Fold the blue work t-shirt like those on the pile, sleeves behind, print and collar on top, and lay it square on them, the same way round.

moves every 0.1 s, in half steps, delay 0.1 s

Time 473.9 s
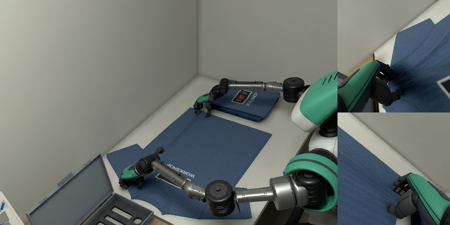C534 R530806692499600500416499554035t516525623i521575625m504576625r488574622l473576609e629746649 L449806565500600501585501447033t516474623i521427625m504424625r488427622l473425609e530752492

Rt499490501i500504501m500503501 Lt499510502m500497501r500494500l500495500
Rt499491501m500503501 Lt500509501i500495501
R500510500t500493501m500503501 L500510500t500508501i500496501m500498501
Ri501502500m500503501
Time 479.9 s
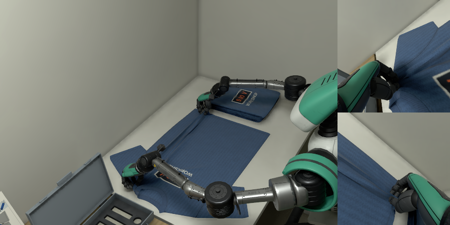C534 R532801691501600500416501554002t515542622i520559625m504559625r488554622l472554609e631744651 L451802564500600500584500446000t519457622i525442626m503442625r488448622l472446609e530751489

R526448486r500499500 L522448484t502468482m501512495l501502500
R528448483 L524446484r500501500
R528448483 L525446482r500501500
R530448483 L529446481t502467482r500501500
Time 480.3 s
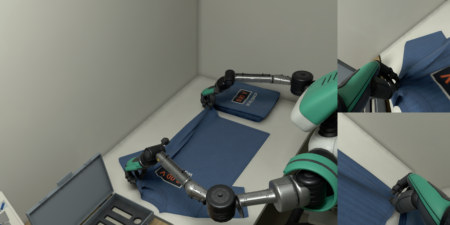C534 R537791688501600500416501554002t515542622i519559625m504559625r488553622l472554609e639740654 L456791561500600500585500447000t519457622i525442626m503443626r488449622l473448609e530747482

R531446481e534474509 L529446481i494523489m501512494
R531448481 L531446481i494524489m501513494r500501500
R531448481 L533448479l500501500
R533450481 L533450479
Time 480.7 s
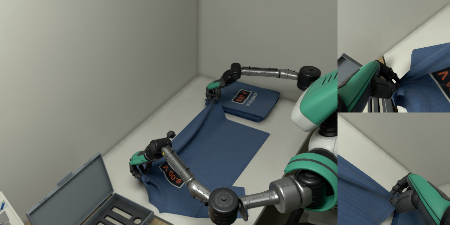C534 R543780684500600500416500554002t515542622i519559625m504559625r488553622l472554609e646736656 L462780557500600500585500447000t518457623i524442627m503442626r488450622l473448609e531744475

R535450480500498498500 L533448479t502467481e507478468
R537450478 L535448478
R539452478 L539450476
R539450478 L539450476
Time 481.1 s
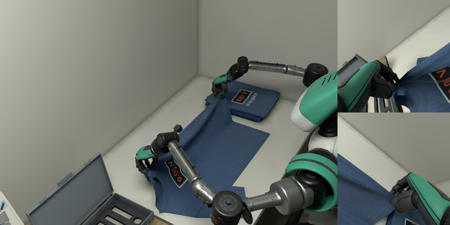C534 R550769680501600500415501553002t515542622i519559625m504559625r488553622l472554609e654733657 L469769553500600500585500447000t518457623i524441627m503443626r488451622l473449609e533740468

R539452476 L540452473
R540454473e532482499 L542454473498502498500
R543454475 L544456473
R545454475 L544456473
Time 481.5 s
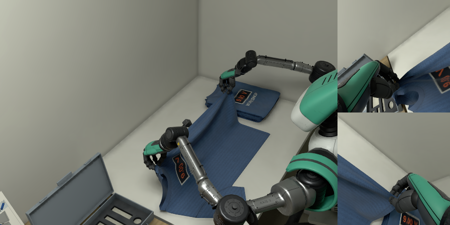C534 R559760674501600500415501553002t515542622i519559625m504559625r488553622l472554609e661731657 L477760547500600499584499446000t518457623i524441627m503443626r488451622l473449609e535737462

R542462473 L544462473
R539464476 L540462473500500500500
R535468480 L537468476
R529474481 L531476481
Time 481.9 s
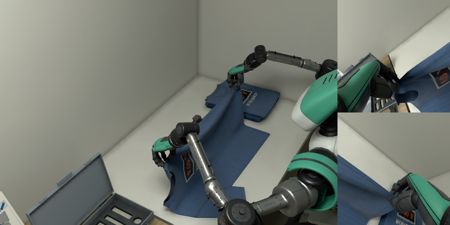C534 R567752669501600500415500553002t515542622i519559625m504559625r488553622l472554609e668729656 L486752541500600500584500446000t518457623i524441627m503443626r488451622l473449609e538735456

R522482484 L524482486
R517486491 L517488489
R510492496 L509492494
hold
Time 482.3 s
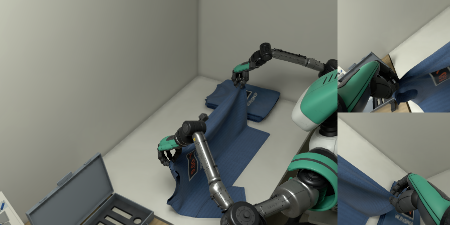C534 R571748667501600500415501553002t515542622i519559625m504559625r488553622l472554609e672729656 L490748539500600500584500446000t518457623i524441627m503443626r488451622l473449609e540734452

hold
hold
hold
hold
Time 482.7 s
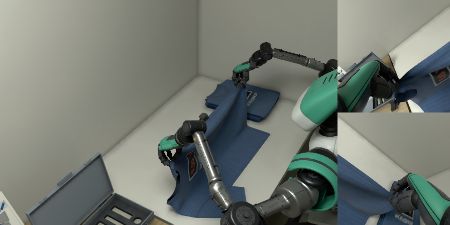C534 R572748666501600500415501553002t515542622i519559625m504559625r488553622l472554609e672729656 L490748539500600500584499446000t518457623i524441627m503443626r488451622l473449609e540734452

hold
hold
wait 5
R502496498e500498500 L502496498e500500498
Re498504500 Le496506503
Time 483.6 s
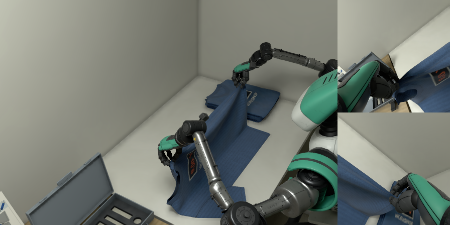C534 R572748666501600500415501553002t515542622i519559625m504559625r488553622l472554609e672729656 L490748539500600499584499446000t518457623i524441627m503443626r488451622l473449609e540734452

R502496500e494514503 L500496500e493514505
Re489524506 Le489522510
Re485530506 L500498500e486530512
R500498500e485532506 Le486532512
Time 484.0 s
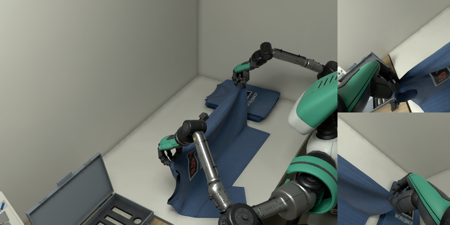C534 R572748666501600500415501553002t515542622i519559625m504559625r488553622l472554609e671731656 L490748539500600500584499446000t518457623i524441627m503443626r488451622l473449609e539736453

R500500500e485530506 L500500498e486530512
R500498500e486522504 L500498500e489522510
R502500500e490514504 L502500500e493514505
hold
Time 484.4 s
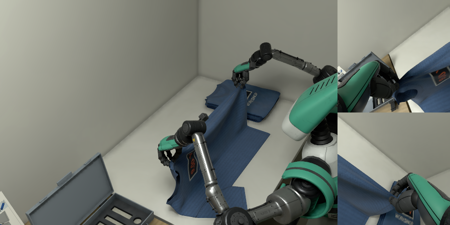C534 R571748666501600500415501553002t515542622i519559625m504559625r488553622l472554609e668737658 L490748539501600500585499447000t518457623i524441627m503443626r488451622l473449609e536743456

R502498500
hold
hold
hold
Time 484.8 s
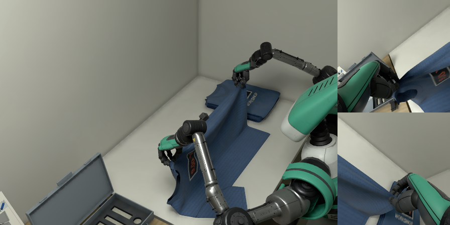C534 R572748666501600500415501553002t515542622i519559625m504559625r488553622l472554609e668738658 L490748539500600500584499447000t518457623i524441627m503443626r488451622l473449609e536743456

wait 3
R500500500
R495502505 L494502501
R489506510 L488504504
R486508512500502500500 L481508509
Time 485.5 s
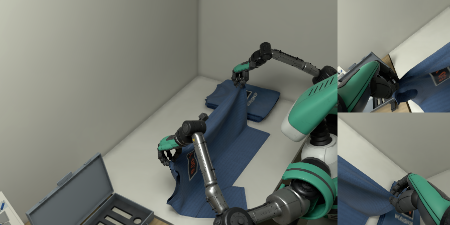C534 R571748667501600500415501553002t515542622i519559625m504559625r488553622l472554609e667738658 L490748539500600499585499447000t518457623i524441627m503443626r488451622l473449609e536743456

R482510515 L477508510
R480508517 L477508510
R480508517 L477508508
R484508515 L481508509500500502500
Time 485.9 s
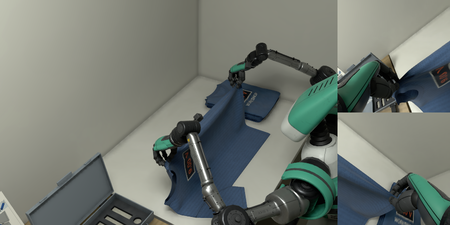C534 R567750670501600500416501554002t515542622i519559625m504559625r488553622l472554609e665738658 L485750541501600499584499446000t518457623i524441627m503443626r488451622l473449609e534744458

R487506510 L485506506
R493502507500500502500 L492502503
R498500502
hold
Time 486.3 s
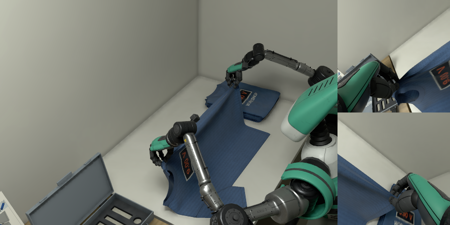C534 R565751672500600500416501554002t515542622i519559625m504559625r488553622l472554609e662738658 L482751542500600499584500446000t518457623i524441627m503443626r488451622l473449609e534744460

hold
hold
hold
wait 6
R497502505 L494502503
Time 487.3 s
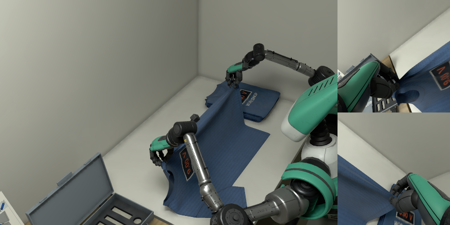C534 R565751672500600500416500554002t515542622i519559625m504559625r488553622l472554609e663738658 L482751542500600500584500446000t518457623i524441627m503443626r488451622l473449609e534744460

R491508507 L487508506
R482514513 L480514511
R476518516 L474518514502500500500
R471524521 L468524517
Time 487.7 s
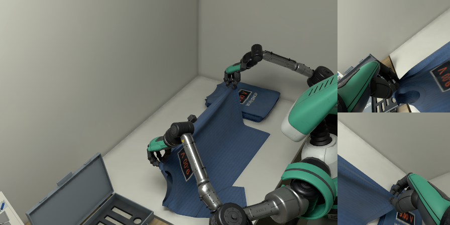C534 R562753674500600500416500554002t515542622i519559625m504559625r488553622l472554609e661739659 L480753544500600500584500446000t518457623i524441627m503443626r488451622l473449609e533744462

R467528523 L465528520
R465530524 L463530522
R465532524 L463532522
R465534522e475498498 L465534522
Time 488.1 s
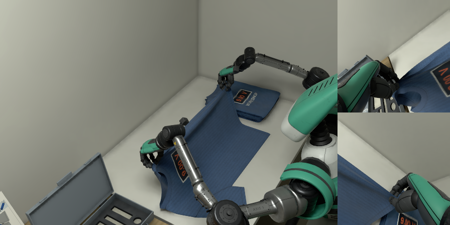C534 R555759679501600499416501554002t515542622i519559625m504559625r488553622l472554609e656740659 L472759548500600500584500446000t518457623i524441627m503443626r488451622l473449609e531746466

R467534521e473498498 L465534520
R467532521 L467532519
R469538521 L467540519
R467536521 L465536520
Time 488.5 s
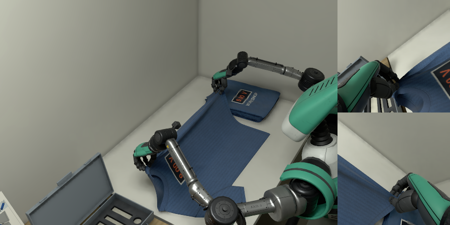C534 R548767683501600499416501554002t515542622i519559625m504559625r488553622l472554609e650740659 L465767553500600500584500446000t518457623i524441627m503443626r488451622l473449609e529748471

R469536521502502502500 L467536519
R471536521 L469536519
R469538519 L471538519
R469540519 L468540517
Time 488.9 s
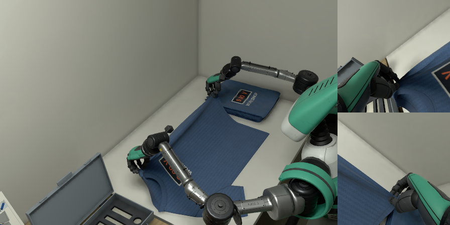C534 R542775688500600500416500554002t515542622i519559625m504559625r488553622l472554609e644742658 L458775557500600500584500446000t518457623i524441627m503443626r488451622l473449609e527750477

R471540519 L468540517
R476536516 L474536516e496504523
R480530513 L480530513
R487522510 L485520508
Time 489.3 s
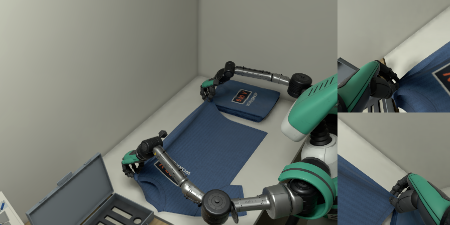C534 R536783691500600500416500554002t515542622i519559625m504559625r488553622l472554609e638745657 L452783561500600500584500446000t518457623i524441627m503443626r488451622l473449609e526752482

R491514507 L489516506
hold
R498502502
hold
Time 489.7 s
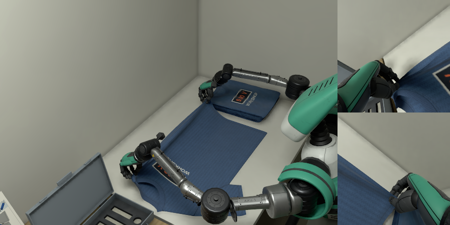C534 R534786693500600500416500554002t515542622i519559625m504559625r488553622l472554609e635747656 L451786562500600500584500446000t518457623i524441627m503443626r488451622l473449609e526753485

hold
hold
hold
R502498500
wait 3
R496502503 L494504501
R491508506 L489508506
